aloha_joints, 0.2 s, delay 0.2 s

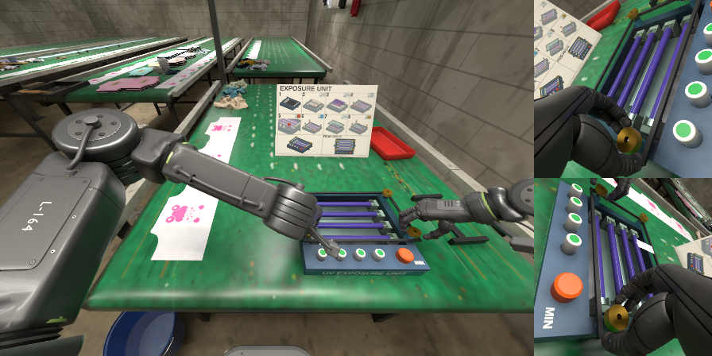R joints 93 100 -93 118 114 -62 -44, 378 -375 77, 0 0 -100, 58 82 0, 33, tips 13 17 104, 20 63 105, 5 63 105, -8 34 55, -18 33 49. L joints 104 11 -102 122 58 -69 86, 379 -102 77, 0 0 -100, -82 58 0, 31, tips 13 -18 104, 20 -62 105, 5 -62 105, -9 -34 55, -18 -33 50. Torso joints 598. Base. Head 0 42. Camera 137 -2 475, 74 0 -67, 0 -100 0
[1.810, 0.196, -1.775, 2.137, 1.021, -1.199, 1.501, 0.39, 0.013, -0.018, 0.104, 0.020, -0.062, 0.105, 0.005, -0.062, 0.105, -0.009, -0.034, 0.055, -0.018, -0.033, 0.050, 1.626, 1.752, -1.628, 2.053, 1.985, -1.075, -0.764, 0.41, 0.013, 0.017, 0.104, 0.020, 0.063, 0.105, 0.005, 0.063, 0.105, -0.008, 0.034, 0.055, -0.018, 0.033, 0.049, 0.598, 0.000, 0.000, 0.000, 0.001, 0.732]

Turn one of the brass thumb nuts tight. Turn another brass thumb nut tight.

[1.843, 0.115, -1.799, 2.111, 1.027, -1.188, 1.568, 0.37, 0.013, -0.019, 0.104, 0.020, -0.061, 0.105, 0.005, -0.060, 0.105, -0.009, -0.034, 0.055, -0.018, -0.033, 0.050, 1.619, 1.701, -1.632, 1.967, 2.004, -1.076, -0.806, 0.30, 0.013, 0.026, 0.103, 0.020, 0.059, 0.105, 0.005, 0.058, 0.104, -0.008, 0.034, 0.054, -0.018, 0.033, 0.049, 0.598, 0.000, 0.000, 0.000, -0.002, 0.732]
